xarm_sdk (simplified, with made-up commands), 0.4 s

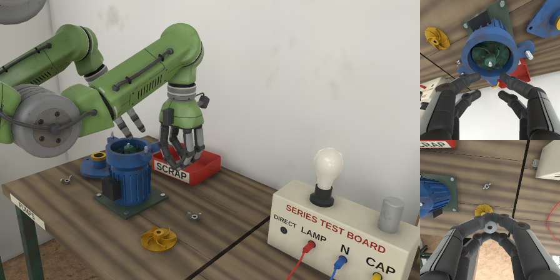R 413 -220 201, 0 0 -100, 8 -100 0, 0, tips 19 -3 146, 18 6 147, -18 5 146, -18 -4 146. L 456 -7 213, 42 -23 -88, 48 88 0, 32, tips 19 24 147, 18 -24 147, -18 -24 147, -18 24 147. Base. Camera -141 -732 576, 73 57 -39, 63 -78 4
right.set_servo_cartesian([413.4, -219.5, 201.4, -179.9, -0.1, 4.4])
right.set_gripper_position(0)
right.move_thumb(18.8, -3.4, 145.6)
right.move_index(18.4, 5.6, 146.7)
right.move_middle(-18.4, 4.7, 145.8)
right.move_ring(-18.4, -4.5, 145.6)
left.set_servo_cartesian([456.5, -6.8, 212.6, -179.7, 28.7, 151.7])
left.set_gripper_position(219)
left.move_thumb(18.6, 24.4, 146.6)
left.move_index(18.4, -24.0, 146.6)
left.move_middle(-18.4, -24.2, 146.6)
left.move_ring(-18.4, 24.0, 146.5)
base.move(0.0, 0.0, 0.0)

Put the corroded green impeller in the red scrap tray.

right.set_servo_cartesian([413.4, -219.5, 201.6, -179.9, -0.1, 4.5])
right.set_gripper_position(1)
right.move_thumb(18.0, 22.0, 129.4)
right.move_index(18.4, -32.5, 118.6)
right.move_middle(-18.4, -31.5, 119.6)
right.move_ring(-18.4, 31.8, 119.5)
left.set_servo_cartesian([456.2, -6.4, 212.6, -179.7, 28.7, 151.7])
left.set_gripper_position(220)
left.move_thumb(18.6, 24.8, 147.0)
left.move_index(18.4, -24.3, 146.7)
left.move_middle(-18.4, -24.5, 146.7)
left.move_ring(-18.4, 24.3, 146.6)
base.move(0.1, 0.0, 0.0)
